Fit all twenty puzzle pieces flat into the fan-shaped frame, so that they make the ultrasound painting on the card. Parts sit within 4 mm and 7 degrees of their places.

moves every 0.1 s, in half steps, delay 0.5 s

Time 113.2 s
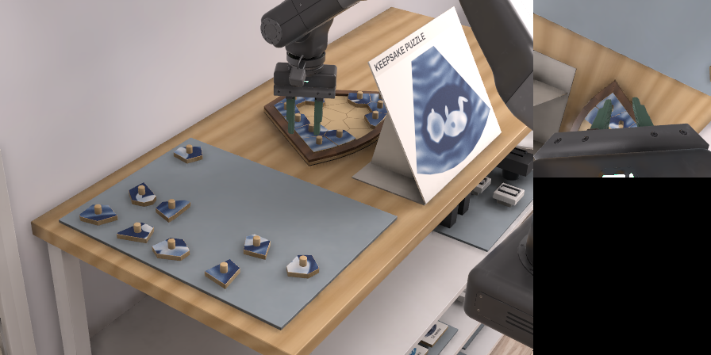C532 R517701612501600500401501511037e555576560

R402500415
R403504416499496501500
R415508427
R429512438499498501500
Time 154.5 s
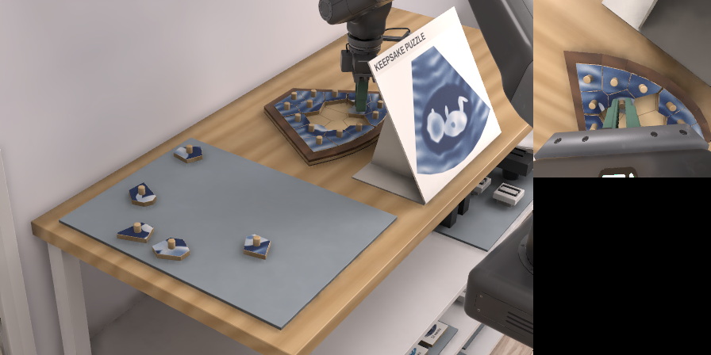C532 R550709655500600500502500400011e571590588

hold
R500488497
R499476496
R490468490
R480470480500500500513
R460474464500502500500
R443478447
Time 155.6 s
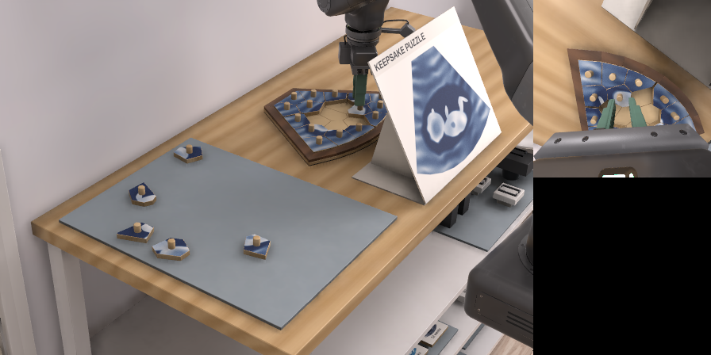C532 R548704654500600500502500400024e571587585

R420498402500504500500
R424498397
R431498393500502503500
R437498390499502501500
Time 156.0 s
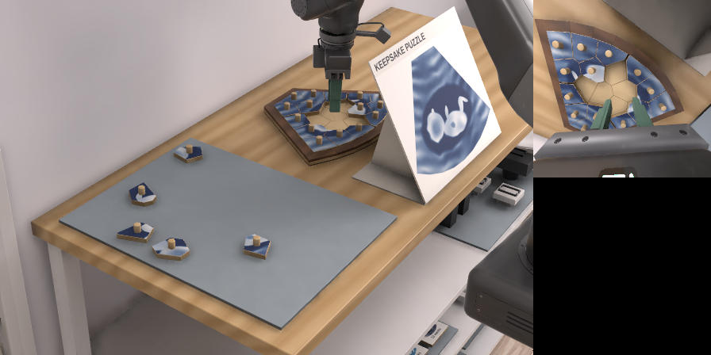C532 R533701640500600500500500400037e563582576

R447498386500504500500
R455498383500504500500
R466498377
R474498376499502501500
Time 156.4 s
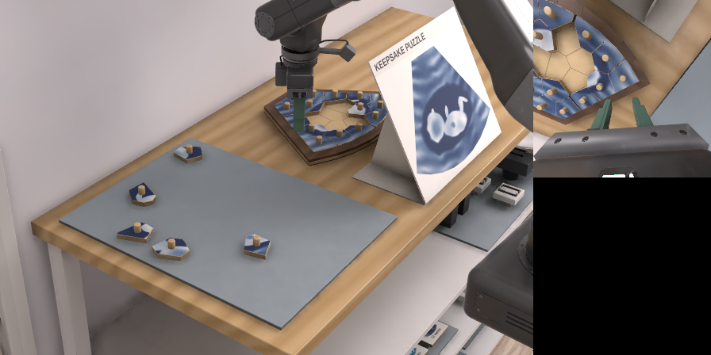C532 R515701619501600500497500400037e554579563

R481498377499504501500
R488500376
R492502374500504500500
R496504376
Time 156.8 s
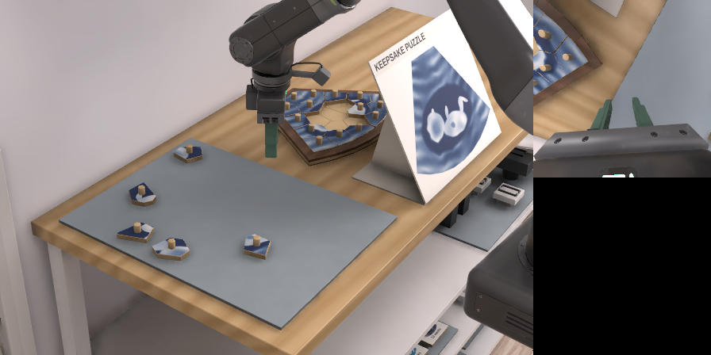C532 R502701591500600501495501400037e548574545

R499508390499502501500
R502512409499502501500
R504514436
R503514460
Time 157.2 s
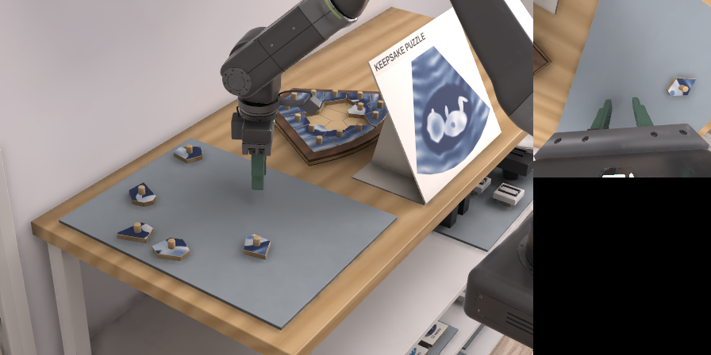C532 R498701568500600501493501400037e547570534

R501508482
R503502494
hold
hold
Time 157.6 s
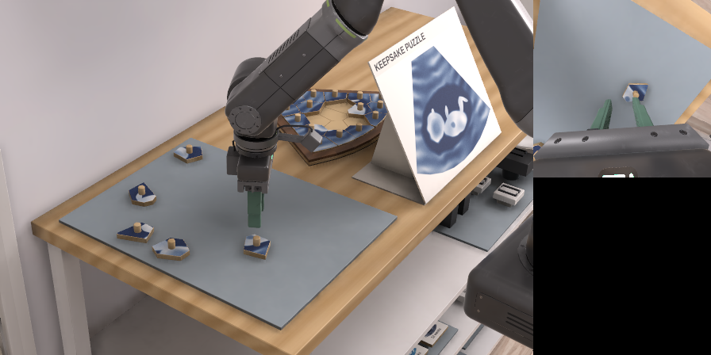C532 R498703542500600501490501400037e545569519

hold
hold
hold
R503498503
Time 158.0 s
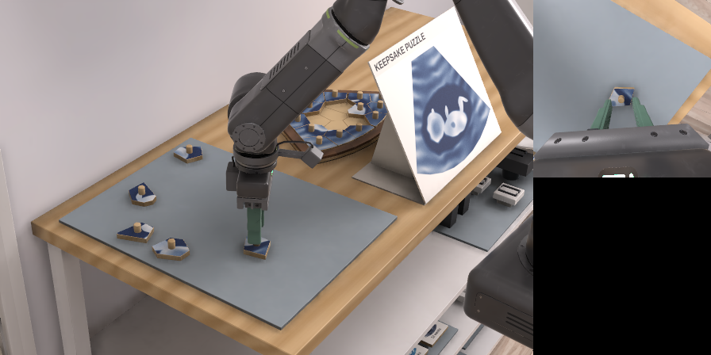C532 R498705539500600501491501400037e545569517

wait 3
R504508501500502500500
R504518501
R503522500
R503518500500500500464
R503510500
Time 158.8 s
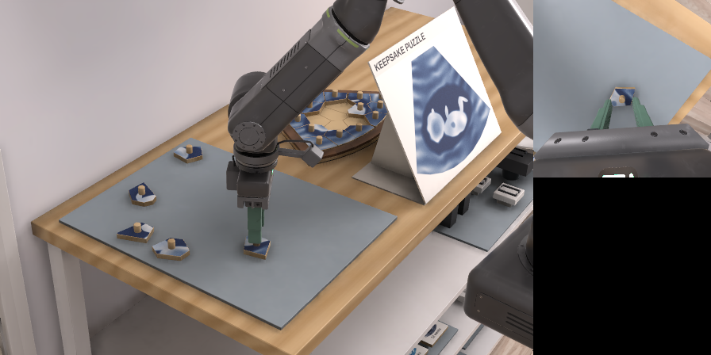C532 R498705539500600500491500400037e545569518

R503504500
hold
hold
hold
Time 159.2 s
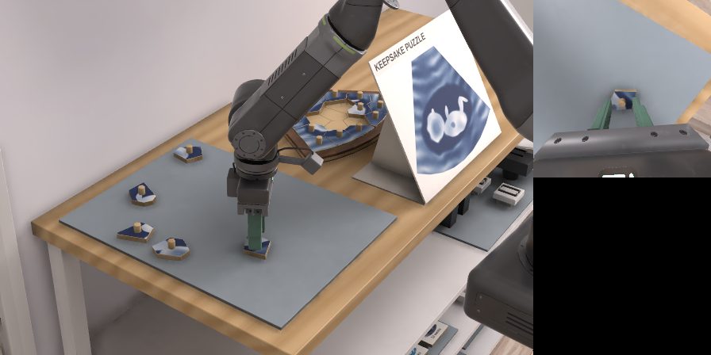C532 R498709539500600500490500401037e542571518

hold
hold
R503486500
R501472501
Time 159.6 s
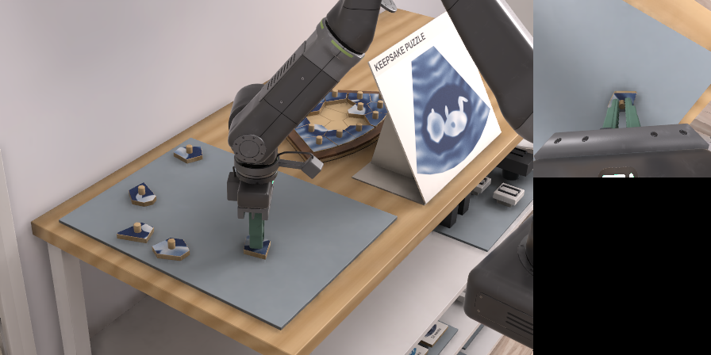C532 R498710539500600500490500401011e541572518

R502462513500498500500
R502460527
R500464554500496500500
R501472579500492500500
R501480605500490500500
R502488620500488500500
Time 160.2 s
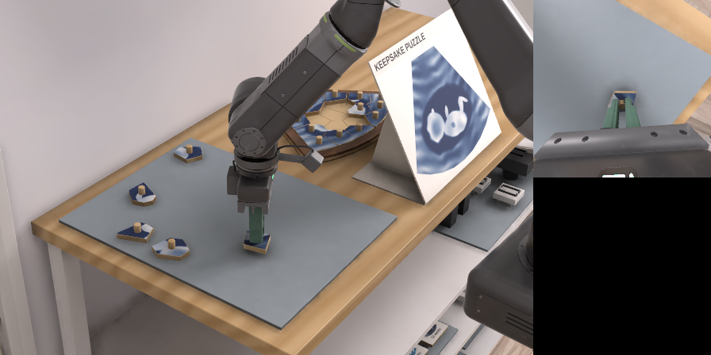C532 R498706539500600500490500401011e543570518

R508494629500488500500
R517498629501488501500
R524498627501488501500
R532498624501486501500
